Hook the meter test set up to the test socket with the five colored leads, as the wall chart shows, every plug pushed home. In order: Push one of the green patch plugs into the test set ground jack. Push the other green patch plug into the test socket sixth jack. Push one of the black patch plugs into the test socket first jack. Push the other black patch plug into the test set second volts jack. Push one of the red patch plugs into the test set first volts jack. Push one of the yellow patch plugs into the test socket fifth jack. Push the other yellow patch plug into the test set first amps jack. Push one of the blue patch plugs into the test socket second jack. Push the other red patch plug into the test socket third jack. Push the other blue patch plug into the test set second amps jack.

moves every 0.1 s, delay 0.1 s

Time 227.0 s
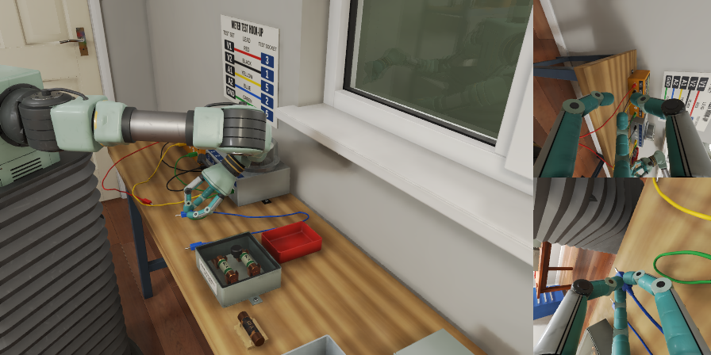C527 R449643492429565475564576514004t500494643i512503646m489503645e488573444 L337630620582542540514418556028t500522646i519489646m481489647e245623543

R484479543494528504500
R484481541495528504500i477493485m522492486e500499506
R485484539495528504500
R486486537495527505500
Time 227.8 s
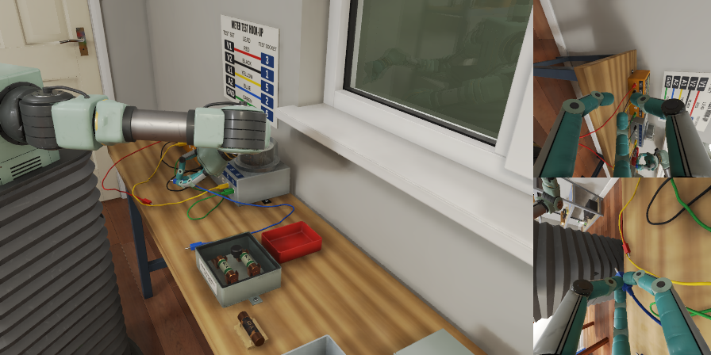C527 R441635515419558509554580474004t500494643i512503645m489503645e488574445 L337630620582542540514418556028t500522646i519489646m481489647e245622543

R492495523497528506500i476494485m522493486
R492497521497527506500
R493498519498527506500
R494499517499528506500m523493486
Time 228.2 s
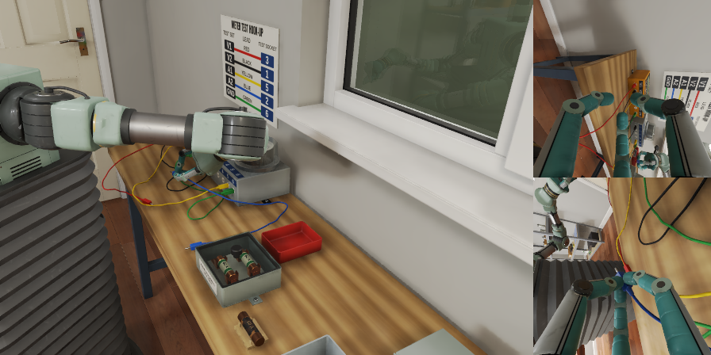C527 R439634523421553529540582458004t500494643i512504645m489503645e488575441 L337630620582542540514418556028t500522646i519489646m481489647e245622543

R495500514499528506500t500506497
R496501512499528506500
R496502511499528506500m523494486
R496502510500528505500i475494484
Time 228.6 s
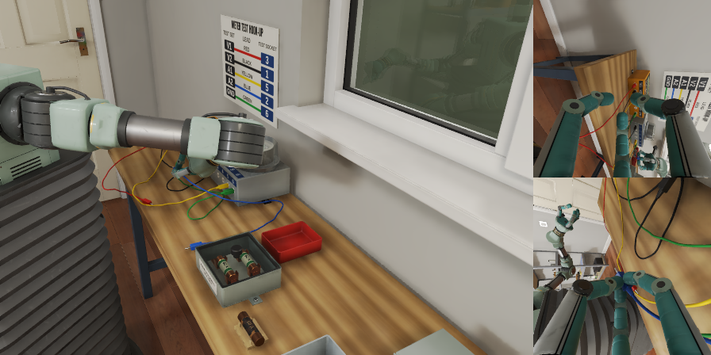C527 R438635528429549550521583448004t500494643i512504645m489504645e487576435 L337630620582542540514418556028t500522646i519489646m481489647e245622543

R497503509500528505500m523494485
R498503508500528505500i476495485
R499504507500528504500
R499505507500527504500t500505497
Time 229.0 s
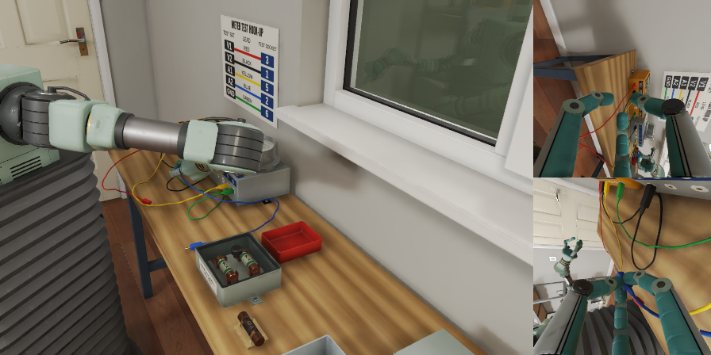C527 R437636532445546570499583444004t500494643i512504645m489504645e487577430 L337630620582542540514418556028t500522646i519489646m481489647e245622543

R499505507501527504500i475495484e502495508
R499505507501528504500e502498514
R500505506501528503500e502502516
R501506506500528502500i475495485e502507519
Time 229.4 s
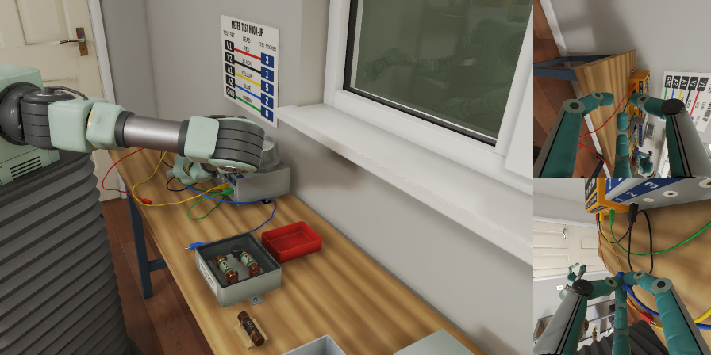C527 R438638535465544583480583448004t500494643i512504645m489504645e487576432 L337630620582542540514418556028t500522646i519489646m481489647e245622543

R502507505499528502500
R502507505499528502500t500504498
R502506506499528502500i475495484
R502506506499528501500
